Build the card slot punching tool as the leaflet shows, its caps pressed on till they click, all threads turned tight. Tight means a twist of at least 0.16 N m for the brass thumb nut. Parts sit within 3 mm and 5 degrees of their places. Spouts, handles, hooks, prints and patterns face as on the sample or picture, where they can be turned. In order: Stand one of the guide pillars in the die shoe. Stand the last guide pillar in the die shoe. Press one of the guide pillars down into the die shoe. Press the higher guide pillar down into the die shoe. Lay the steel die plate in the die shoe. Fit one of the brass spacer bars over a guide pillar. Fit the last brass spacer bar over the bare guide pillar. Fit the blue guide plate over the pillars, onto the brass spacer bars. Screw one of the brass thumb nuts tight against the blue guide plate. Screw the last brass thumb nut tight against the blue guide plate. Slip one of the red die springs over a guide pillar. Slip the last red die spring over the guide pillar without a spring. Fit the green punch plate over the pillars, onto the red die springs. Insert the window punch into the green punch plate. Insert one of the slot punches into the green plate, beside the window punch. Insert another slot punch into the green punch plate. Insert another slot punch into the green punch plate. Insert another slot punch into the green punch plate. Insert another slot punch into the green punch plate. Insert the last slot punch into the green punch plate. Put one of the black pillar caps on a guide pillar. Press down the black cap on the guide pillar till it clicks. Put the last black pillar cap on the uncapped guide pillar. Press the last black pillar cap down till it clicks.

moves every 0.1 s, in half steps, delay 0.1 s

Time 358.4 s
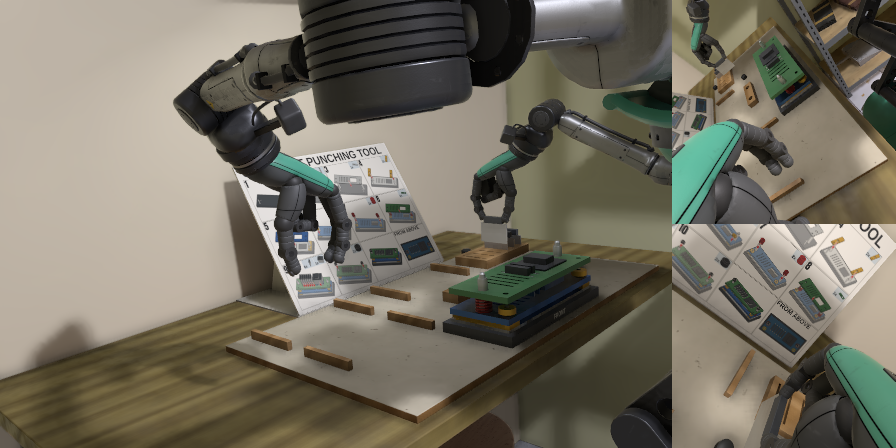C511 R573561561497600503432495573022t515522624i515573625m506545563r490543555l478542551e657549502 L490544436500600500428500431048t515485624i523422625m507422626r490460566l479461559e508492348

R485480391
R485480391
R485480391
R485480391498498499500
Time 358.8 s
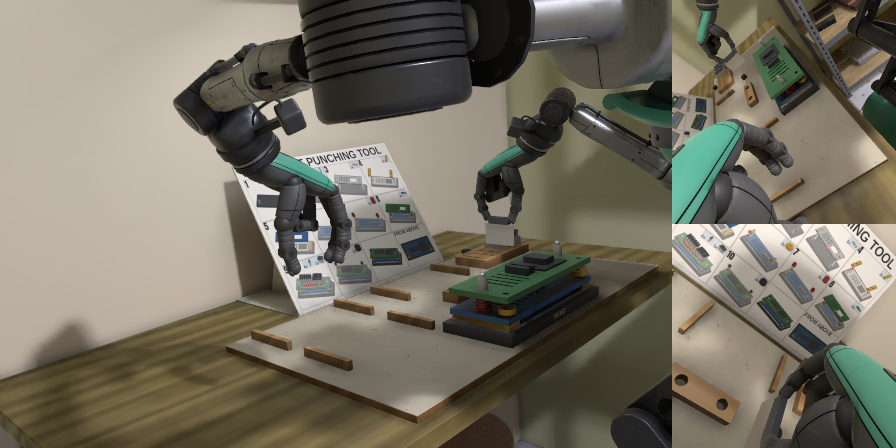C511 R570556539497600503432496573022t515522624i515573625m506545563r490543555l478542551e658553495 L490544436500600500428500431048t515485624i523422625m507422626r490460566l479461559e508492349

R485480391
R485480391
R486482392
R486498402
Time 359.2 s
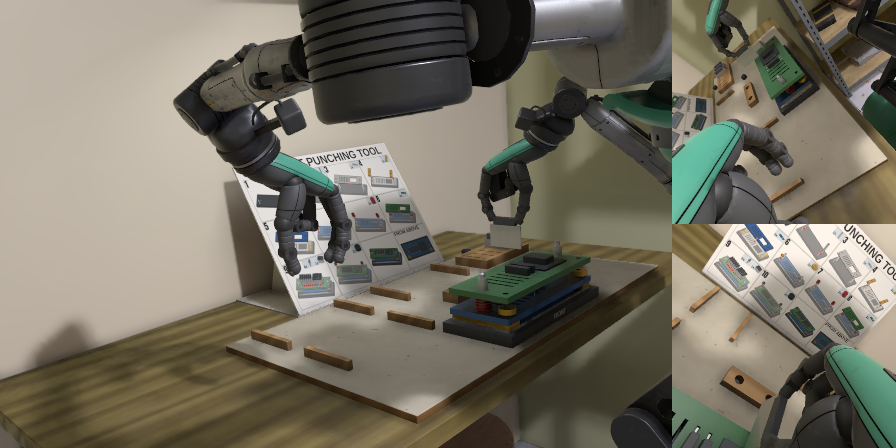C511 R567552513497600503431496573022t515522624i515573625m506545563r490543555l478542551e653556488 L490544436500600500428500431048t515485624i523422625m507422626r490460566l479461559e508492349

R488516416
R494530448
R498532479
R501522496
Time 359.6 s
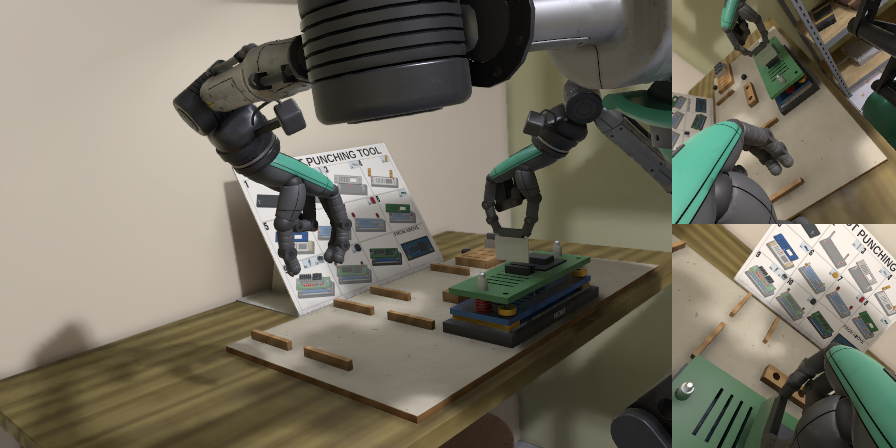C511 R565556498498600503431496573022t515522624i515573625m506545563r490543555l478542551e653558483 L489544436500600500428500431048t515485624i523422625m507422626r490460566l479461559e508492349

hold
hold
hold
hold
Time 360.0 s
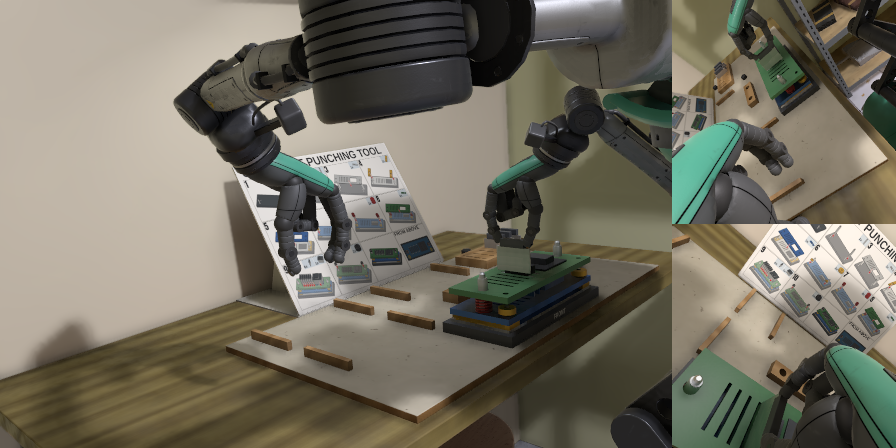C511 R565558498498600503431497573022t515522624i515573625m506545563r490543555l478542551e654558483 L490544436500600500428500431048t515485624i523422625m507422626r490460566l479461559e508492348

R499500502500502500500
R499504502502502501500
R497508500
R500510500
R501510498
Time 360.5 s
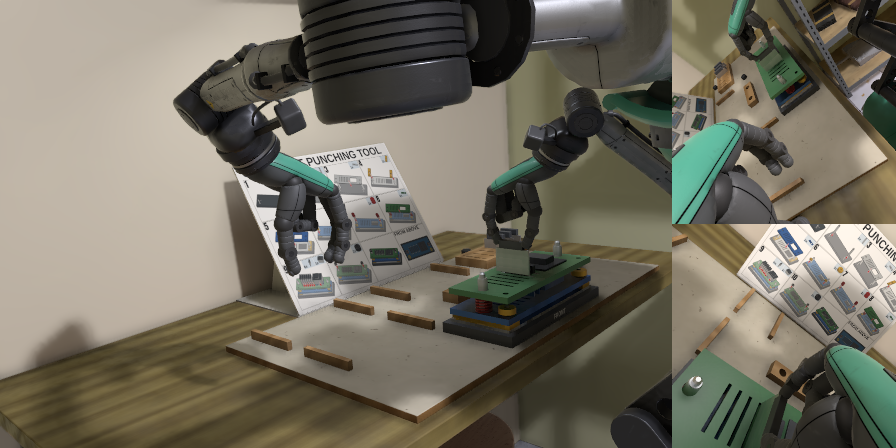C511 R565559498497600503432496573022t515522624i515573625m506545563r490543555l478542551e655558483 L490544436500600500428500431048t515485624i523422625m507422626r490460566l479461559e508492348

R501510498
R500510500
R500510500
R500510500
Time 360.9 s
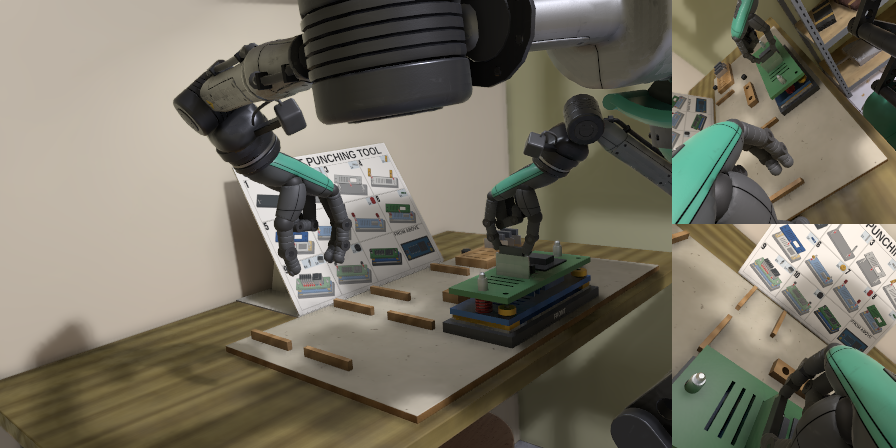C511 R565561498497600503432496573022t515522624i515573625m506545563r490543555l478542551e656558482 L490544436500600500428500431048t515485624i523422625m507422626r490460566l479461559e508492348

R500510500
R500512500
R501512498
R501510498
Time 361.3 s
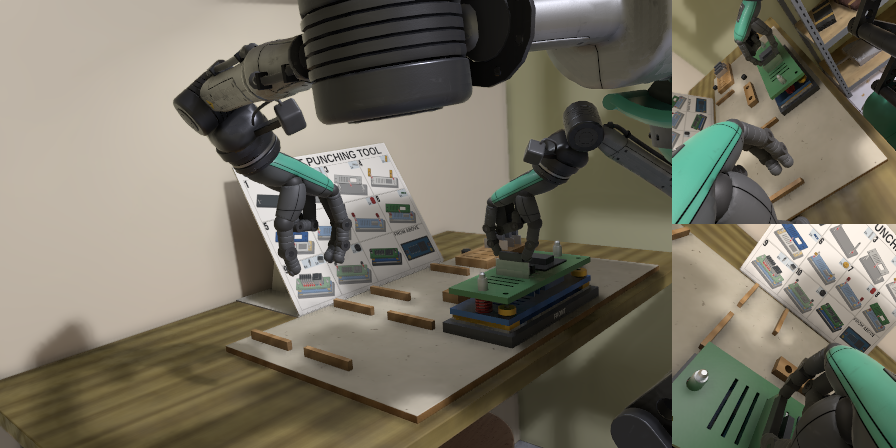C511 R565564498497600503432496573022t515522624i515573625m506545563r490543555l478542551e658558482 L490544436500600500428500431048t515485624i523422625m507422626r490460566l479461559e508492348

R500510500
R500510500
R500510500
R502510501
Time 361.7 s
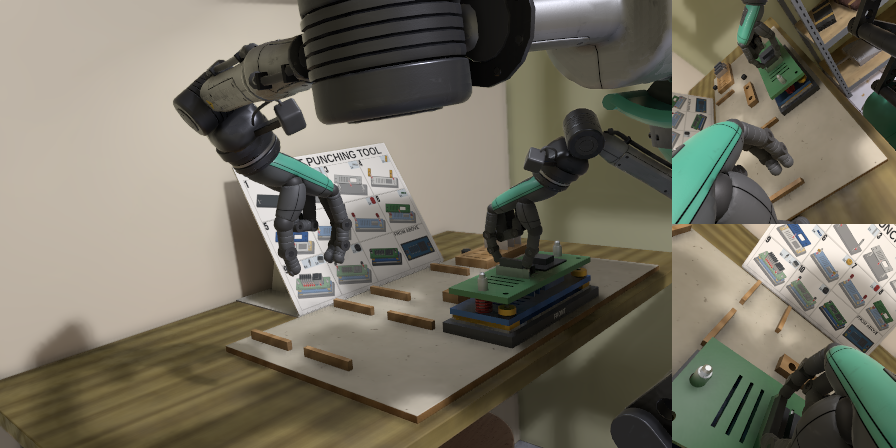C511 R565566498497600503432496573022t515522624i515573625m506545563r490543555l478542551e659558481 L489544436500600500428500431048t515485624i523422625m507422626r490460566l479461559e508492348

R503510500
R501510498
R500512500
R500512500
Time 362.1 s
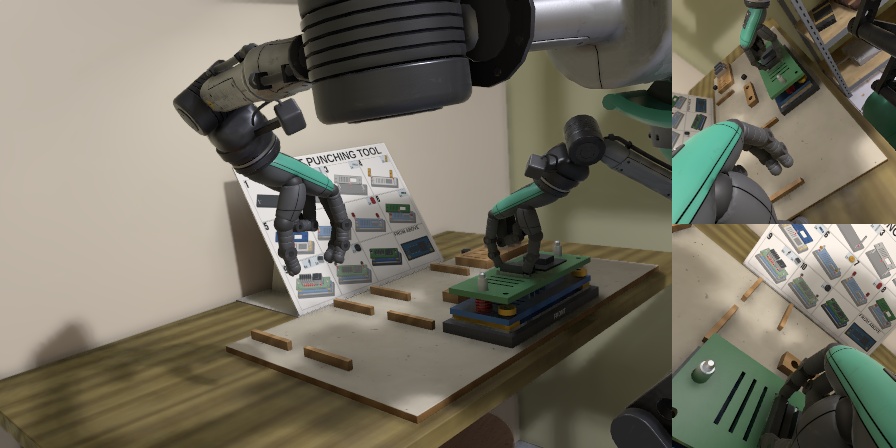C511 R565569498497600503432496573022t515522624i515573625m506545563r490543555l478542551e660558481 L489544436500600500428500431048t515485624i523422625m507422626r490460566l479461559e508492348

R501506498
R501502498
hold
Rt502513498i501486498
R500498500
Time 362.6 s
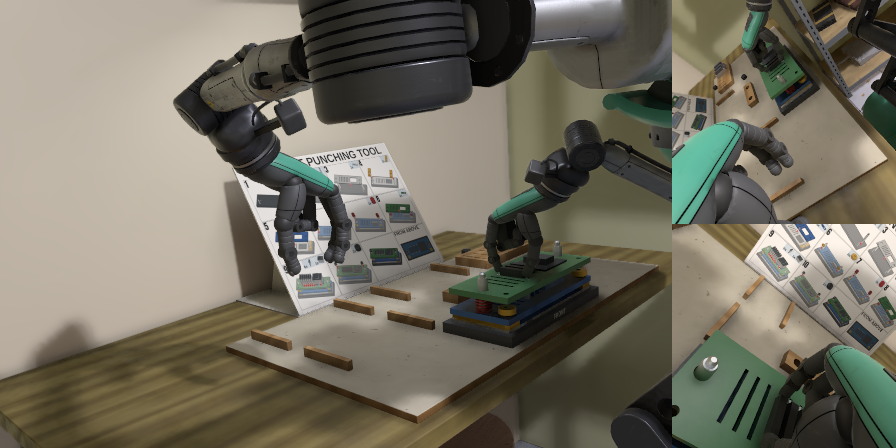C511 R565570498497600503432496573022t515522624i515573625m506545563r490543555l478542551e661558480 L490544436500600500428500431048t515485624i523422625m507422626r490460566l479461559e508492348

hold
R500500500
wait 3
Rt501509498i501490498
Rt500502500i500498500
Rt500499500i500501500
Rt500499500i500501500
Rt500498500i500502500
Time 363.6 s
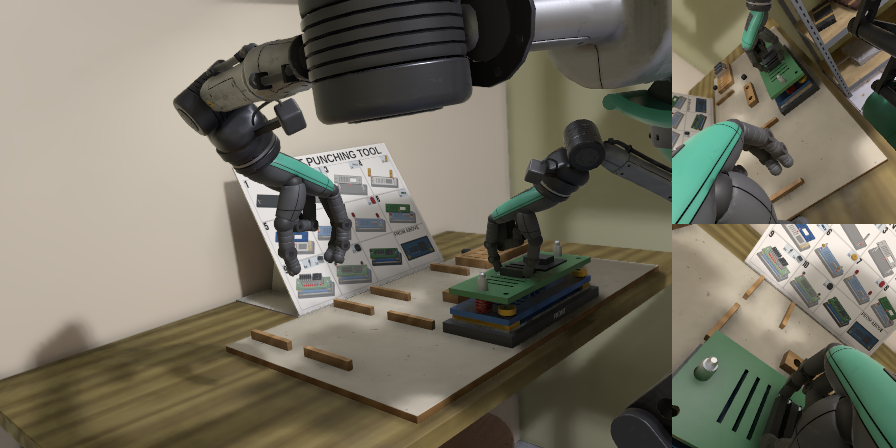C511 R565570498497600503432496573024t515521624i514575626m506545563r490543555l478542551e661558480 L490544436500600500428500431048t515485624i523422625m507422626r490460566l479461559e508492348

Rt500497500i500502500
Rt500497500i500503500
Rt500497500i500501500m500499503r500499502l500499501
Rm500499507r500496504l501497503
Rm500498507r500499505l500499504
R500494500t500497500i501502500m500500506r500499503l500499503
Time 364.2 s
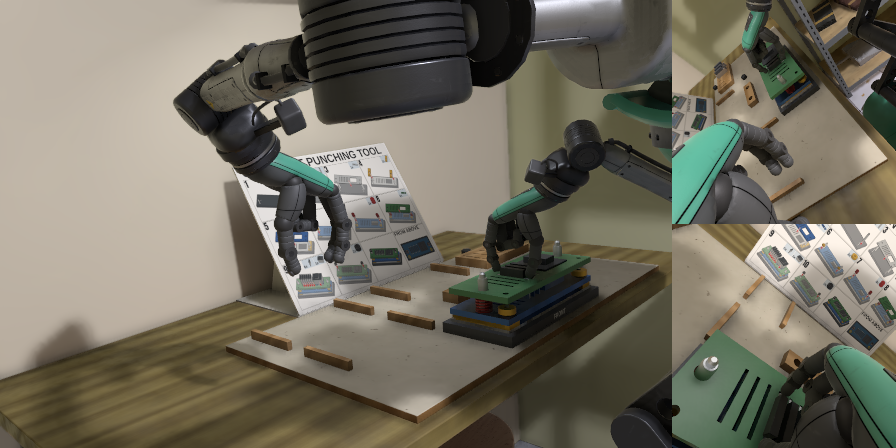C511 R565570498497600503432496573029t515517624i514578626m506544568r490541558l478540553e661558480 L490544436500600500428500431048t515485624i523422625m507422626r490460566l479461559e508492348

R500480500t500498500m500500505r500500506l501499506
R502466511
R508462539r500499504
R512472567
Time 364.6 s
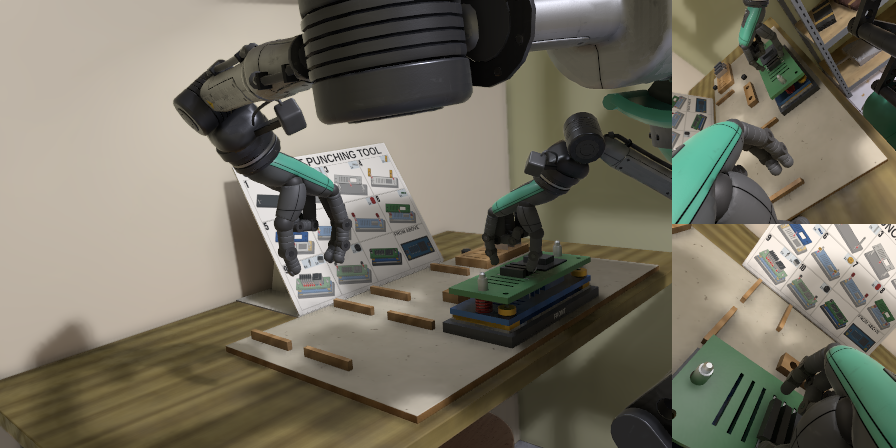C511 R565565500497600503432495573032t515515624i515580626m506543574r490541565l479539559e659558482 L490544436500600500428500431048t515485624i523422625m507422626r490460566l479461559e508492348

R516488592r500500501
R519504604
R520508606
R520508606
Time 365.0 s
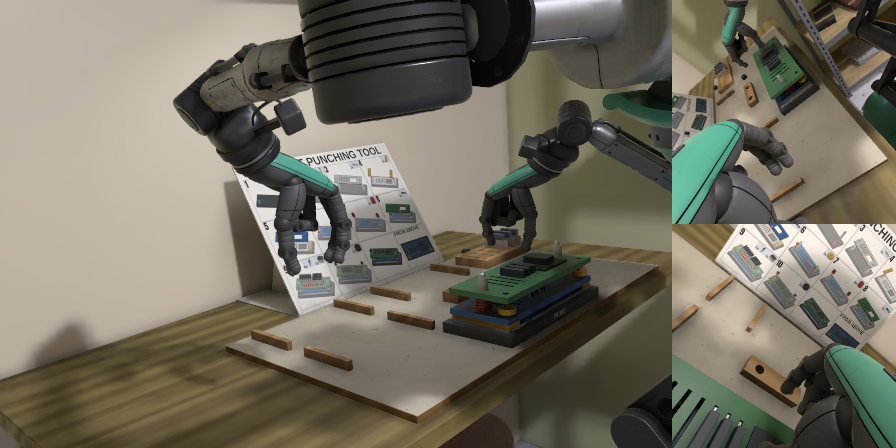C511 R568564519497600503432496573032t515515624i515580626m506543574r490540566l479539559e662555489 L490544436500600500428500431048t515485624i523422625m507422626r490460566l479461559e508492348

R520508606
R520508606
R520508606501502498500
R518508606
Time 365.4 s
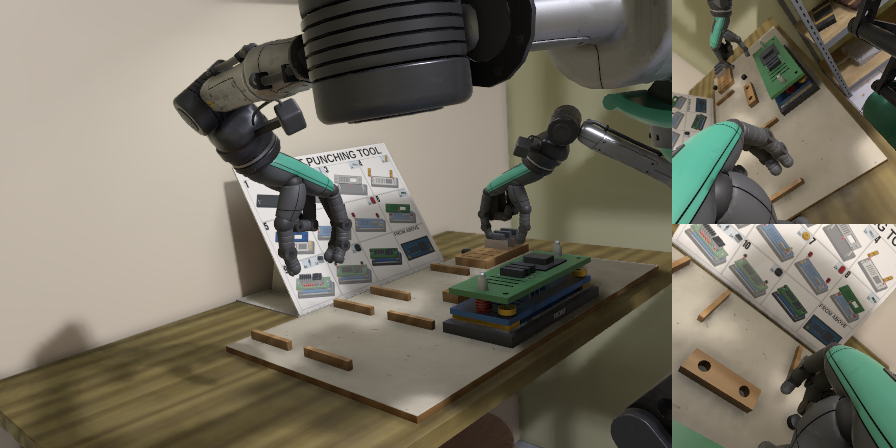C511 R572565539497600503432496573032t515515624i515580626m506543574r490540566l479539559e664552494 L490544436500600500428500431048t515485624i523422625m507422626r490460566l479461559e508492348

R519510604500500500500
R520510606
R520508606
R519508604
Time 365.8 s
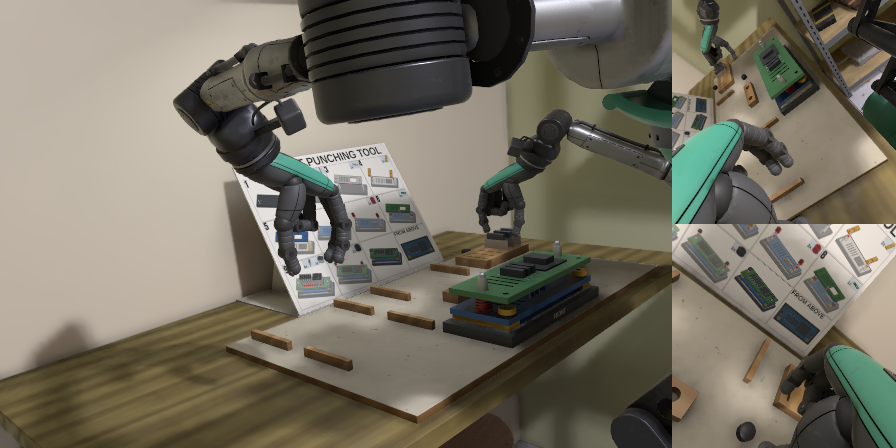C511 R576567561498600502432497573032t515515624i515580626m506543574r490540566l479539559e663548502 L490544436500600500428500431048t515485624i523422625m507422626r490460566l479461559e508492348

R520508606
R519508604
R518508599
R516506588
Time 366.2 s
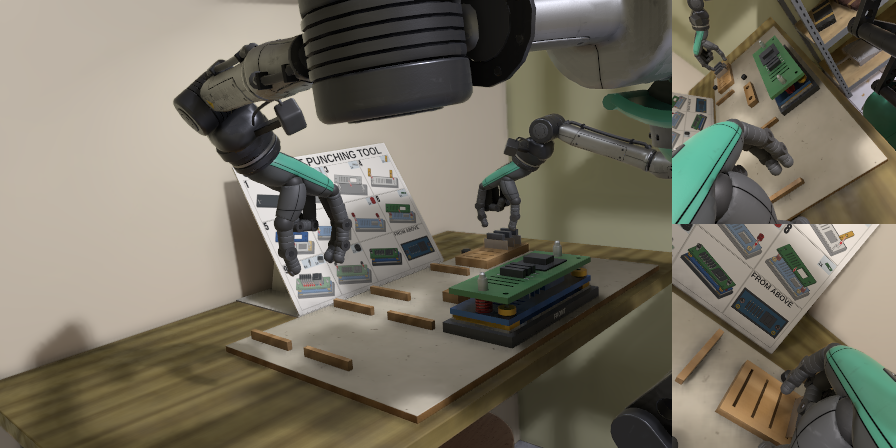C511 R580569584497600502432497573032t515515624i515580626m506543574r490540566l479539559e659542510 L490544436500600500428500431048t515485624i523422625m507422626r490460566l479461559e508492348

R512504564
R507502538
R502502517
hold
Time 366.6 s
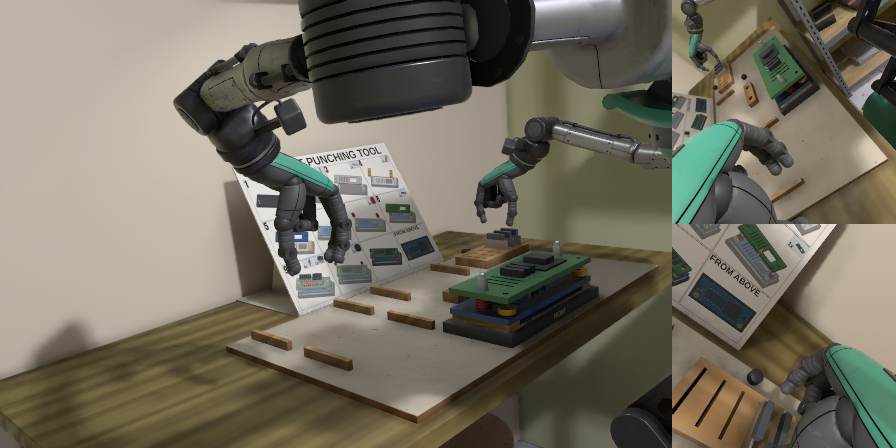C511 R583570598497600502432497573032t515515624i515580626m506543574r490540566l479539559e654537516 L490544436500600500428500431048t515485624i523422625m507422626r490460566l479461559e508492348

hold
hold
hold
R498516499
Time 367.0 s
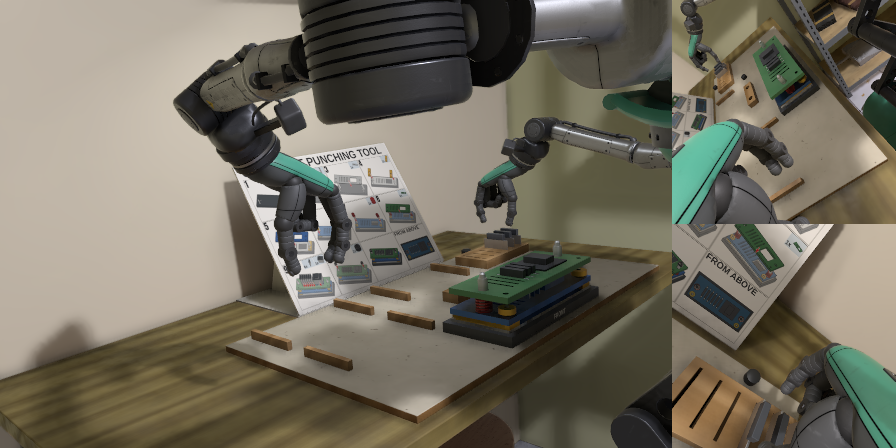C511 R583570599497600502432496573032t515515624i515580626m506543574r490540566l479539559e653537516 L490544436500600500428500431048t515485624i523422625m507422626r490460566l479461559e508492348

R498532499
R498538499
R500530500
R501518498
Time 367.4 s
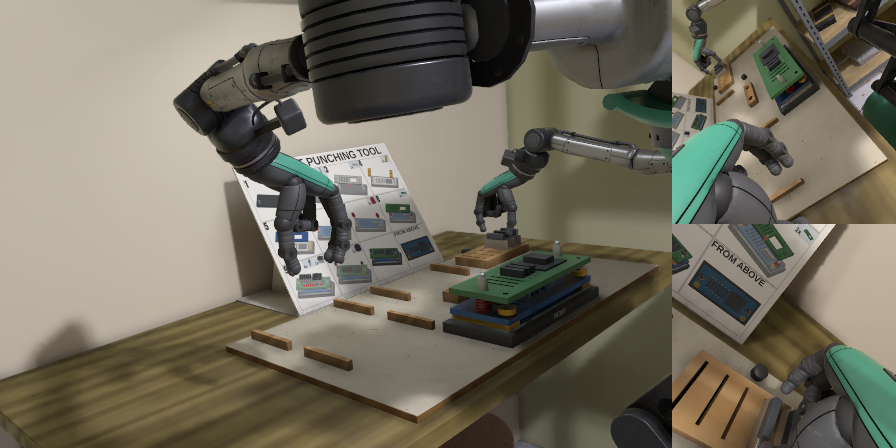C511 R583576599497600502432496573032t515515624i515580626m506543574r490540566l479539559e653538515 L490544436500600500428500431048t515485624i523422625m507422626r490460566l479461559e508492348

hold
hold
Rt500503500i500497500
Rt500505500i500492500
Ri500495500
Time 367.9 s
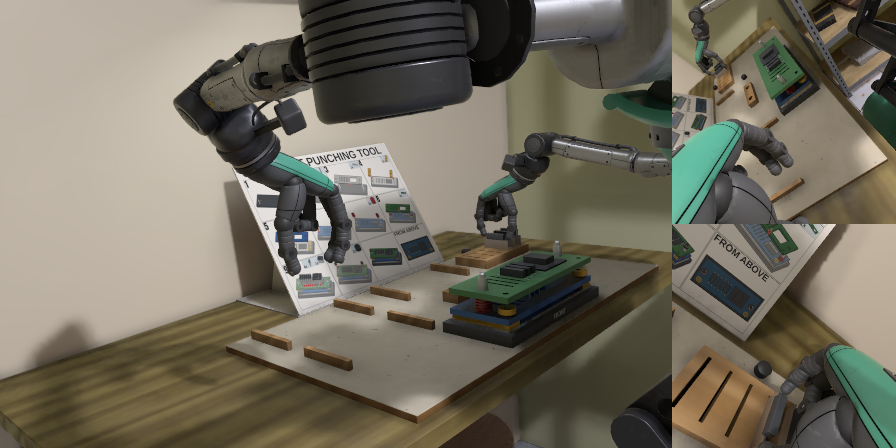C511 R583577599497600503432496573031t515515624i515579626m506543574r490540566l479539559e653538514 L490544436500600500428500431048t515485624i523422625m507422626r490460566l479461559e508492348

Rt500504500i500494500
R500500500t500504500i500501500
Rt500504500
Rt500502499i500495499
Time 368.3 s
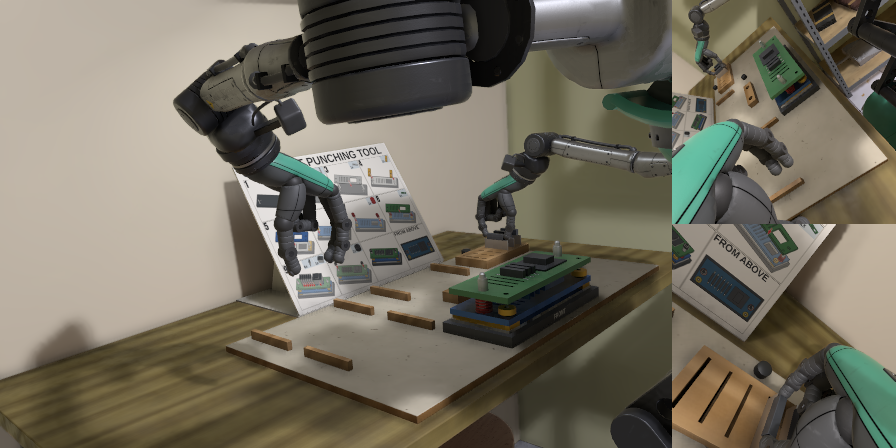C511 R583578599497600503432496573024t515520625i515575626m506543574r490540566l479539559e653538514 L490544436500600500428500431048t515485624i523422625m507422626r490460566l479461559e508492348

Rt500506499i501488498m500500498r500500498l500501499
Rt501511498i502483497m500500497r500500497l500500497
Rt501514498i502484497m500500497
Rt501515497m500500497r500500497l501500497
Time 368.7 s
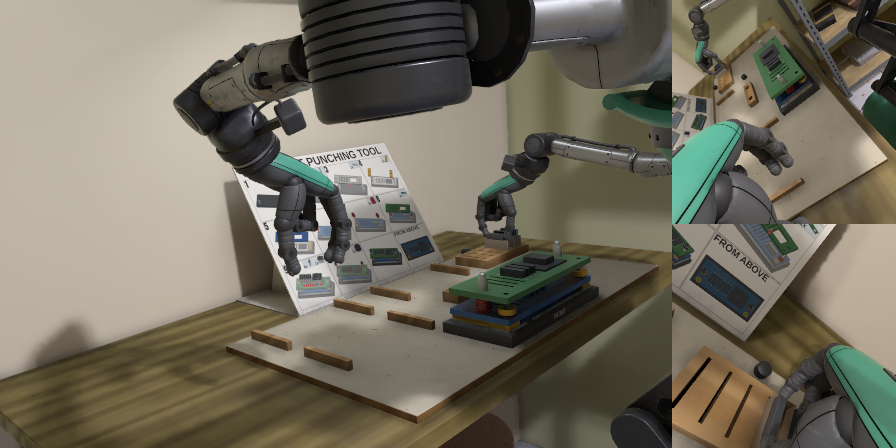C511 R583578599497600503432496573022t515521624i516572625m507543571r491540564l479539557e653538514 L489544436500600500428500431048t515485624i523422625m507422626r490460566l479461559e508492348

Rm500500497r500500497
Rt501514497m500500497l501501498
Rm500500497r499500497l500500498
hold
R500496500m500500497r500501497l500500498
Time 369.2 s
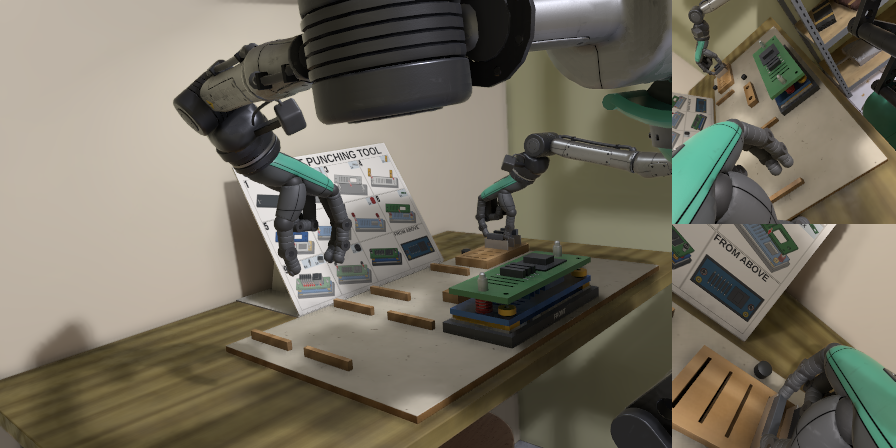C511 R583578599497600503432496573022t515521624i516573626m507544567r490540560l479539554e653538514 L490544436500600500428500431048t515485624i523422625m507422626r490460566l479461559e508492348

R500482500
R500464497
R497446478m500501498r499501499l500501499
R491438453
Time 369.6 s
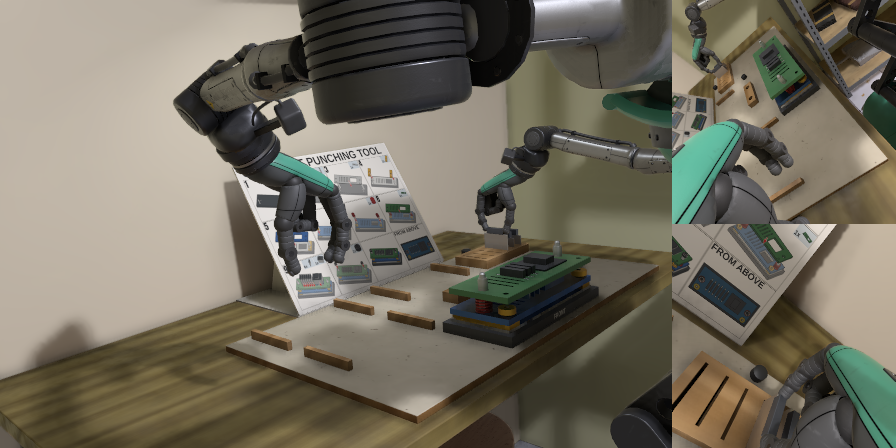C511 R582571597497600503432496573022t515521624i516572626m507544564r490541557l479540552e654538515 L489544436500600500428500431048t515485624i523422625m507422626r490460566l479461559e508492348

R484452425
R481470406r500501499l500501499
R480482394
R478484393
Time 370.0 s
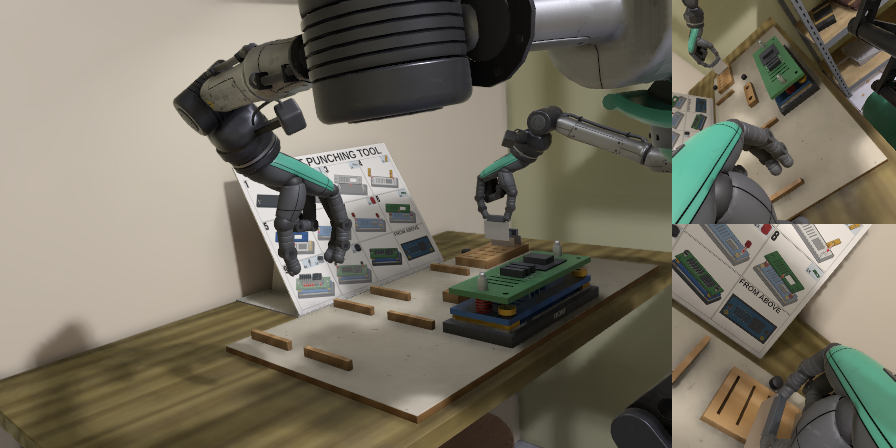C511 R579563579497600503432496573022t515521624i516572626m507545563r490542556l478541551e660542509 L490544436500600500428500431048t515485624i523422625m507422626r490460566l479461559e508492348

R478484393
R478482393
R478482393
R478482393
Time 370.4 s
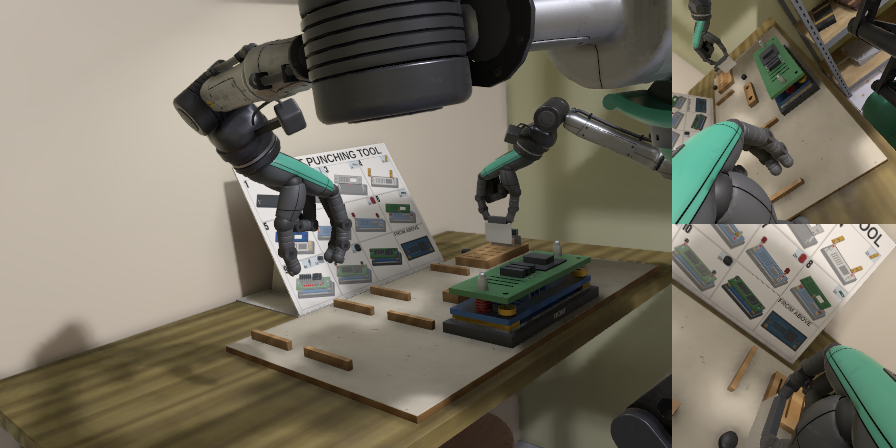C511 R575560559497600503432496573022t515521624i516572626m507545563r490542556l478541551e662546504 L490544436500600500428500431048t515485624i523422625m507422626r490460566l479461559e508492349

R478484393
R478482393498498499500
R478482396
R478482396
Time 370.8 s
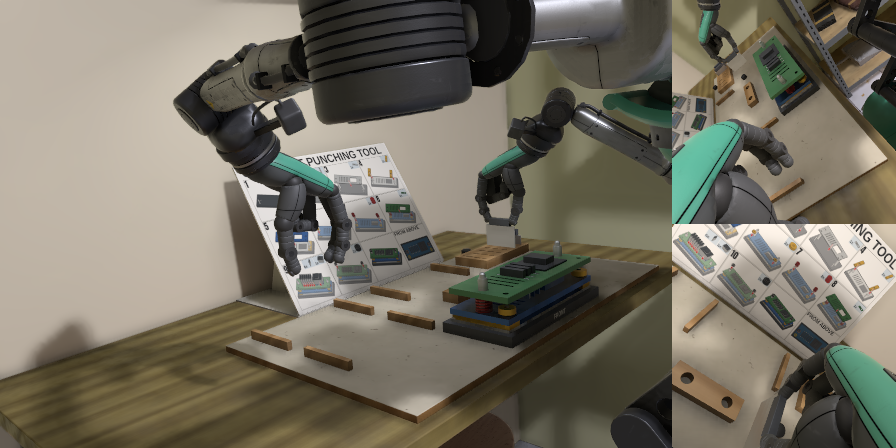C511 R570556534498600503432496573022t515521624i516572626m507545563r490542556l478541551e660551498 L490544436500600500428500431048t515485624i523422625m507422626r490460566l479461559e508492349

R478482396
R478482393
R477482395
R479484399
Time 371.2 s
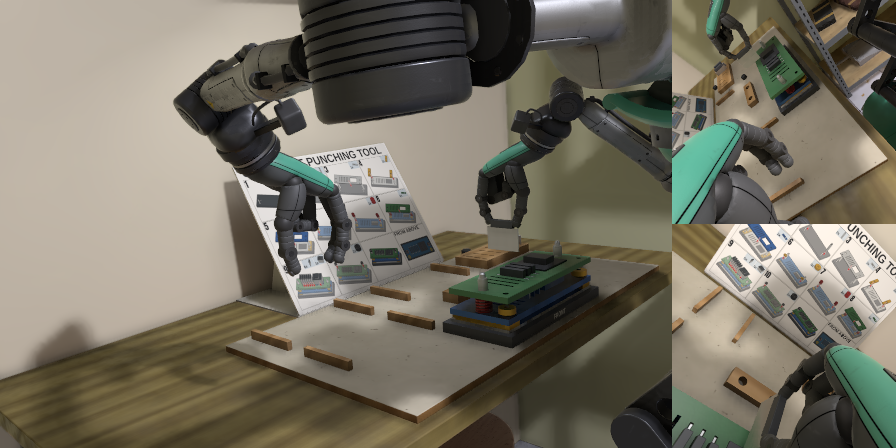C511 R565553512498600503432496573022t515521624i516572626m507545563r490542556l478541551e653554493 L490544436500600500428500431048t515485624i523422625m507422626r490460566l479461559e508492349

R483500407
R485518421
R490530450
R496532479
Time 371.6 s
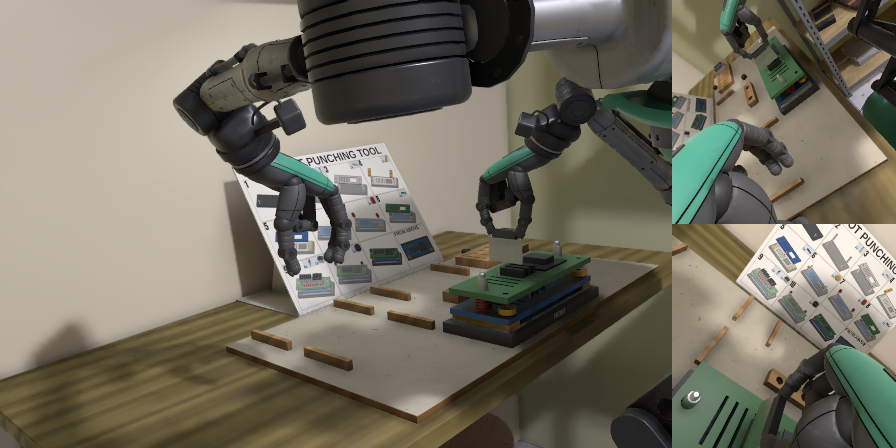C511 R562555496498600503432496573022t515521624i516572626m507545563r490542556l478541551e649556489 L489544436500600500428500431048t515485624i523422625m507422626r490460566l479461559e508492349

R500520497
R502506501
hold
hold
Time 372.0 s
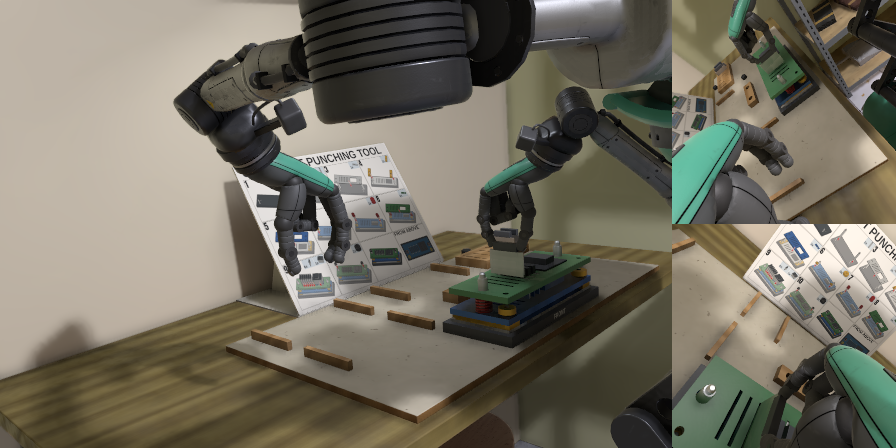C511 R562559495498600503432497573022t515521624i516572626m507545563r490542556l478541551e651557487 L490544436500600500428500431048t515485624i523422625m507422626r490460566l479461559e508492348

hold
hold
R500500503499502502500
R500504503
R500508500
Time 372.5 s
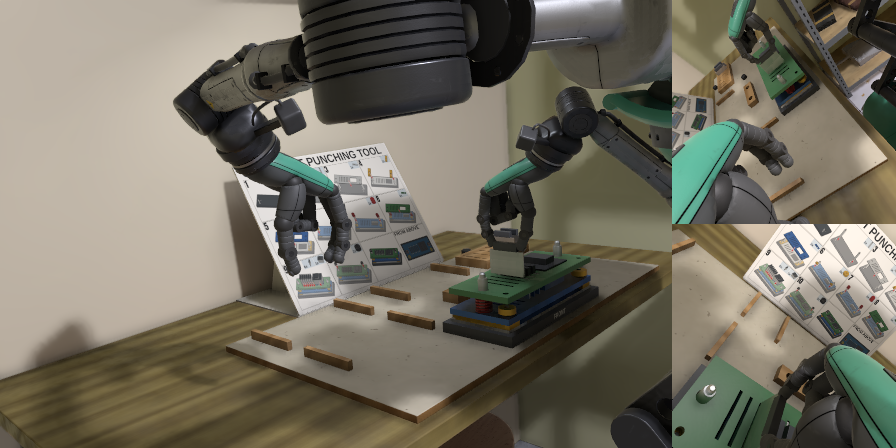C511 R562559495498600502432497573022t515521624i516572626m507545563r490542556l478541551e651557487 L490544436500600500428500431048t515485624i523422625m507422626r490460566l479461559e508492348

R500510500
R500512500
R500512500
R500510500
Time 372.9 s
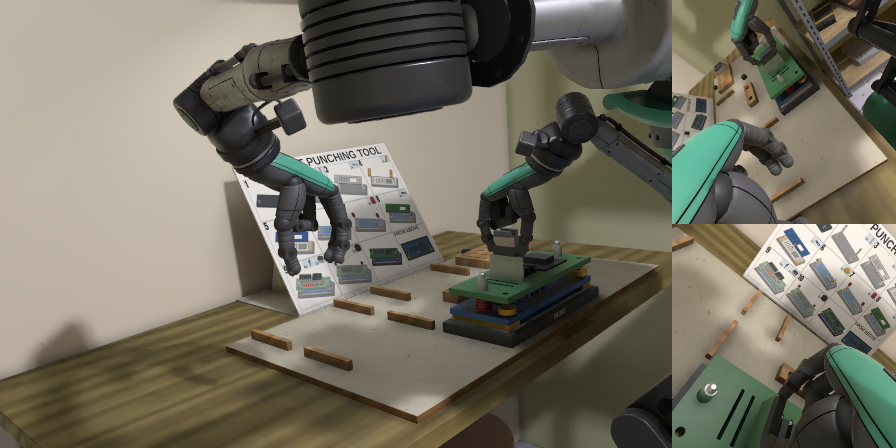C511 R562561495497600502432497573022t515521624i516572626m507545563r490542556l478541551e653557486 L490544436500600500428500431048t515485624i523422625m507422626r490460566l479461559e508492348

R503510500
R503510500
R500510500
R500510500
